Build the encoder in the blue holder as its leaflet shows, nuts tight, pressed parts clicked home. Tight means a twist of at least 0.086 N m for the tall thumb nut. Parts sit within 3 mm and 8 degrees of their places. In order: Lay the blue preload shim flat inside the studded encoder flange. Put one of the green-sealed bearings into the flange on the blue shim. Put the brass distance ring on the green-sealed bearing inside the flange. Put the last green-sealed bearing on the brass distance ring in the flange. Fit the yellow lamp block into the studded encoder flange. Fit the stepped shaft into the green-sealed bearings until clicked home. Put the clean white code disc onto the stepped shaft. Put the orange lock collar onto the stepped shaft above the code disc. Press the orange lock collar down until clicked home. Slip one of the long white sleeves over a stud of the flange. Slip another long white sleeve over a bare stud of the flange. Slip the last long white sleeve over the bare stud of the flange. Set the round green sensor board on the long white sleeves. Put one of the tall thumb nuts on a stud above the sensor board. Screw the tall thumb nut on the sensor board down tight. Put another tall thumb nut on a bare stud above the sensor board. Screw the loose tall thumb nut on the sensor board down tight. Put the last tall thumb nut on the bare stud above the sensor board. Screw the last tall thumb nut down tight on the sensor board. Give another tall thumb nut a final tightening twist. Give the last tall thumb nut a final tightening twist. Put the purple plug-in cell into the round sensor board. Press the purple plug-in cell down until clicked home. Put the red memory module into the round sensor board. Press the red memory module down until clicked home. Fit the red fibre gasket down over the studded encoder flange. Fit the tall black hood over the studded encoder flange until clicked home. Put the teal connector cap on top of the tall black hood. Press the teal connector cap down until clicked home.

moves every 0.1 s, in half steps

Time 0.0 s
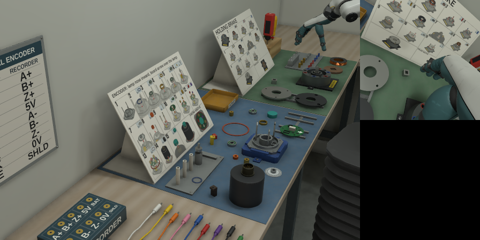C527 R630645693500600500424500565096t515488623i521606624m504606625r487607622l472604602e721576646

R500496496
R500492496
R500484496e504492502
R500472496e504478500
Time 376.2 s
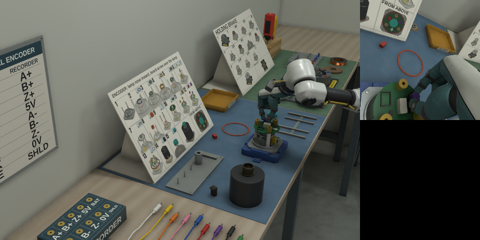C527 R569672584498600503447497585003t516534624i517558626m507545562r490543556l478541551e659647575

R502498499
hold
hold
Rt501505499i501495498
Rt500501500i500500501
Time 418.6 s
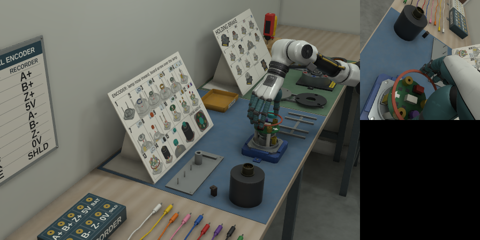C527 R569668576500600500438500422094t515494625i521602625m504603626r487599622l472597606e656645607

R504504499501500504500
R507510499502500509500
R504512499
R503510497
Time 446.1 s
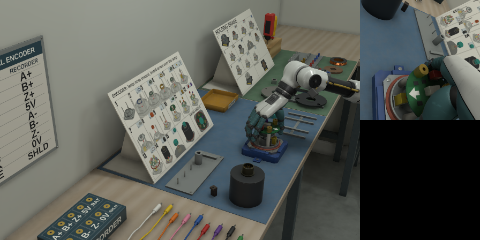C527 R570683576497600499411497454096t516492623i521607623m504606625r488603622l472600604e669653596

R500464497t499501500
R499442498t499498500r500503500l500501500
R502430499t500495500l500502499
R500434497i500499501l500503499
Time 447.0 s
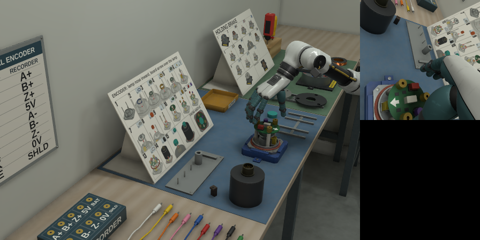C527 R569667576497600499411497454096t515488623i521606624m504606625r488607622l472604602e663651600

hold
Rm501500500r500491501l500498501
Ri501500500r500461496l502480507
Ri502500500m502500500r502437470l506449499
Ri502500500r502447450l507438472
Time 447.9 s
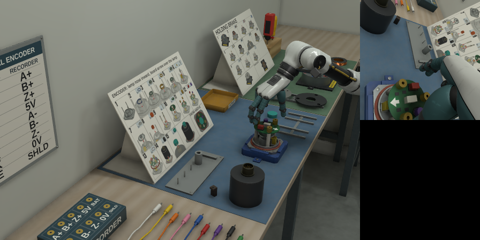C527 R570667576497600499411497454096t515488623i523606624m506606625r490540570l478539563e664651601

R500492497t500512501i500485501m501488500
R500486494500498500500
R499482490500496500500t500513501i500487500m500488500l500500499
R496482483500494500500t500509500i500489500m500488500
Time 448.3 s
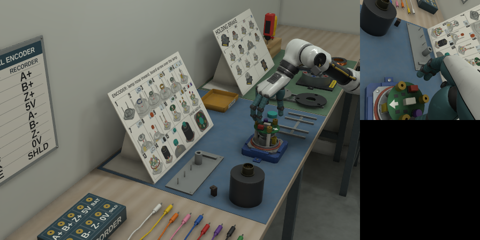C527 R569665575497600499412497453078t515499624i523591625m507594625r490540566l479539560e662650600

R489486472500490500500t500507500i500488500m500488500
R487492464500484500500t500505500i500488500m500488500
R482494452500480500500t500509500i500495500m500489500
R478496442502476499500t500511500i500496500m500495500
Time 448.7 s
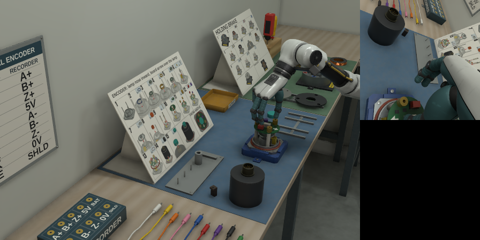C527 R566663567498600498418497442052t515510625i523577625m506577625r490540566l479539560e657651592

R474494430502472499500t500501500i500499500m500499500
R470494420502468499500t500509499i500492499m500494499r500501499l500500499
R469494413500464500500t500504500i500499500m500498500r500501500l501500500
R469492413500464500500
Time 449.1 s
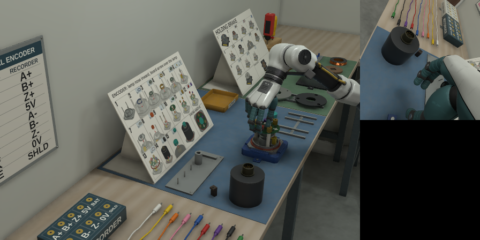C527 R560663553499600499432498427041t515518624i523572625m506574625r490540566l479539559e647648576

R468492411501462502500l500500501
R469492413501462502500
R469494413500464500500
R469492413500464500500
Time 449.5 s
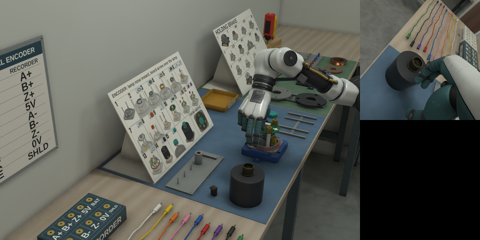C527 R553662534499600499454499411042t515518625i523575625m506575625r490541566l478539560e636640561

R472492419500466500500
R474492425501468502500
R479494436501474502500
R484494448500480500500
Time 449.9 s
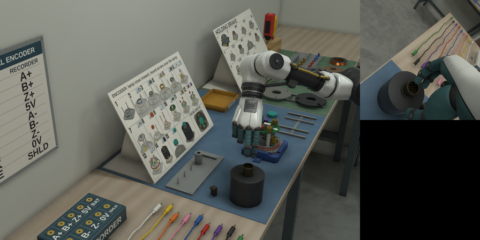C527 R547662518500600500477500403042t515518625i523575625m506575625r490541566l478539560e627629551

R487498461500484500500
R491504471500488500500
R496510480500492500500
R499512490
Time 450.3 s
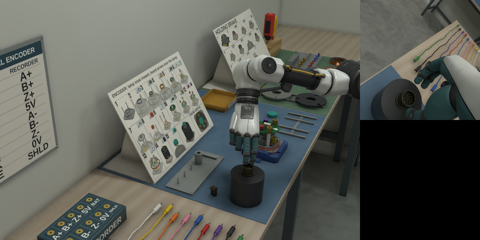C527 R545664512501600500485500401042t515518625i523575625m506575625r490541566l478539560e623622548

R502510496
hold
hold
hold
R502510499501500502500
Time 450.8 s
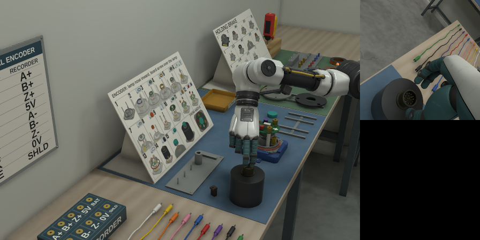C527 R545665512500600500485500401042t515518625i523575625m506575625r490541566l478539560e623622548

R502522499
R502530499
R502528499
R502520499
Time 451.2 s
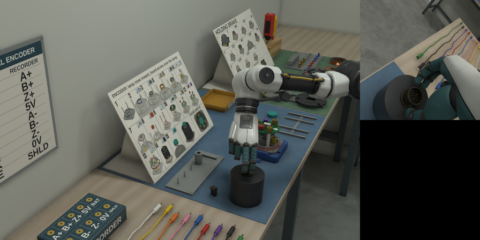C527 R545671512500600500485500401042t515518625i523575625m506575625r490541566l478539560e623623548

R504512499
R503504497
hold
R502496499
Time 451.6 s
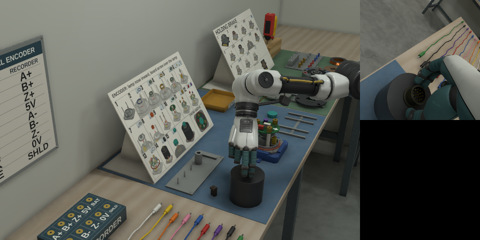C527 R545673512500600500485500401042t515518625i523575625m506575625r490541566l478539560e623623548

hold
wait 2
R504496499t500507500i500494500m500494500
Rt500503500i500498500m500499500
Rt500512498i500494499m500494498r500500498l501500498
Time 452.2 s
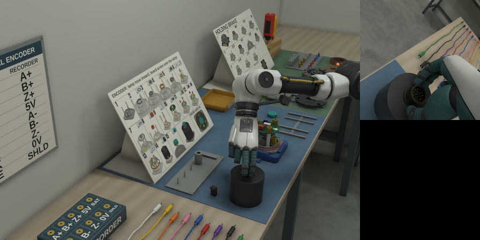C527 R545673512500600500485500401035t515522625i523572625m506572625r490541566l478539560e623623549

R503496497t500505500i500495500m500495500r500499500l501500500
Rm500496500
Rt500497501i500499501m500497501r500500501
Rt500506498i500498499m500498499
Rt501517495i499493498m500494498r500500497l500500498
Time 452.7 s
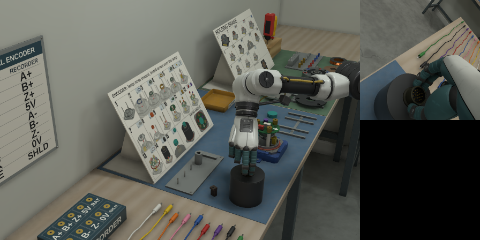C527 R545673512500600500485500401026t515526624i524568625m506567625r490540566l479539560e623623548

Rt502526491i499488496m499489495
Rt503526491i498487496m499488495r500500497l501500497
Ri498486496m499487495r500500497l501501497
R503494497r500500497
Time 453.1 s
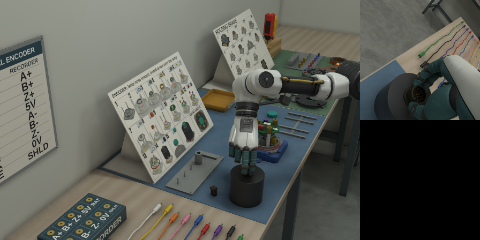C527 R545673512500600500485500401023t515529624i523567625m505566624r490540562l479540556e623623548

R503478500r500500497l500500498
R503462503r500500497l500500498
R499450517498502501500
R496450535498504501500t502525491r500501497l500501498
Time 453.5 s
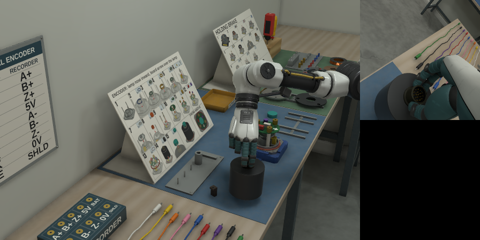C527 R545667513500600500485500401023t515528624i523567625m505566624r490540559l479540554e623624549

R494450563500508500500
R496454586500510500500
R501450608500514500500r500501499l500501498
R510444618500516500500
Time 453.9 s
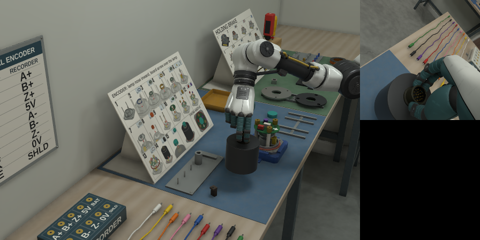C527 R543658531499600500477500403023t515528624i523567625m505566624r490541557l478541552e623627560

R526440621502518499500
R539440617502518499500r499501499
R553442610500518500500
R565448608500518500500
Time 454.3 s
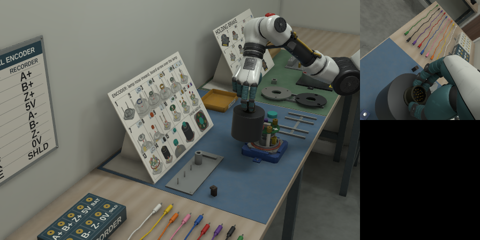C527 R552645558498600500463500407023t515528624i523567625m505566624r490542556l478542551e627633580

R573460596499516498500
R575474583499516498500
R568486560500512497500
R554496541500508497500
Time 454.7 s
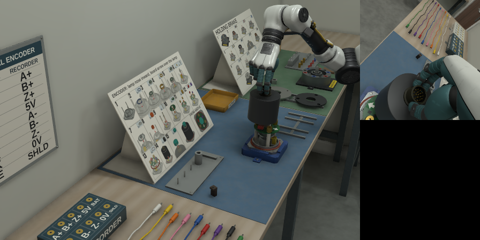C527 R566640575499600500454500411023t515528624i523567625m505566624r489542556l478542551e639635607

R534506521
R518516508500502500500
R506512500
hold
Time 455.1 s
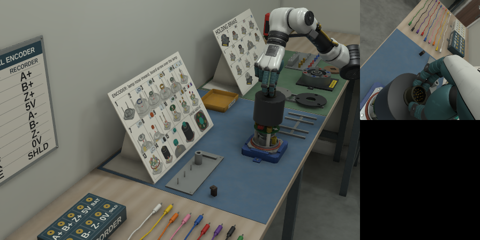C527 R569643577499600500453500412023t515528624i523567625m505566624r489542556l478542551e645634615

hold
hold
hold
R502502499500502497500t501525491m501488496r500501500
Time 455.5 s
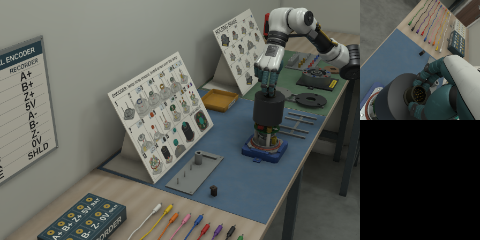C527 R569643577499600500453500412023t515528624i523567625m505566624r489542556l478542551e645634615

R502508499499502496500
R500510497499500496500
R502512499
R502512499
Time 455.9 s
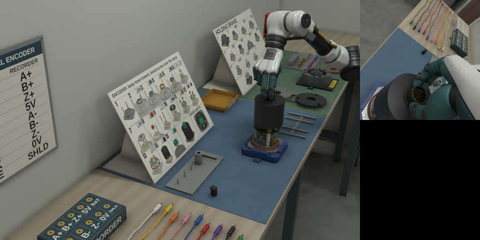C527 R569647577502600500453501412023t514529624i524566625m507567625r490543556l478542551e645635614

R503516497
R503524497
R503534497
R502538499
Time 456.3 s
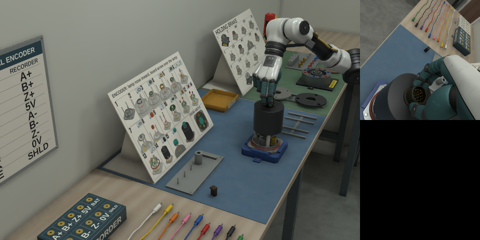C527 R569652577502600500453501412023t514529624i524566625m507567625r490543556l478542551e647637613

R502542499
R502540499
R503538497t504525491m499487494
R503530497
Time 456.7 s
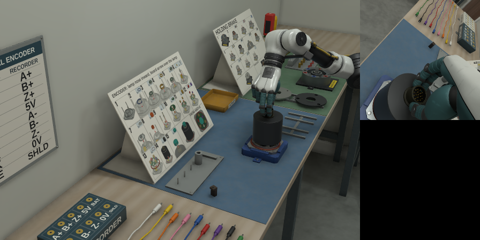C527 R569662577502600500453501412023t514529624i524566625m506566625r490543556l478542551e650640611

R502520496
R502508499
hold
hold
hold
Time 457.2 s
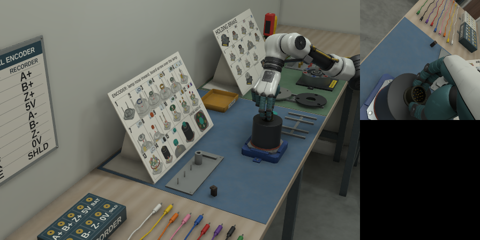C527 R569664577502600500453500412023t515528624i524566625m506566624r490543556l478542551e651641610

Rt505536484i497481493m499482492
Rt505539481i497479492m499481491
R502498499t506541481i497477492m499479491
R502500499
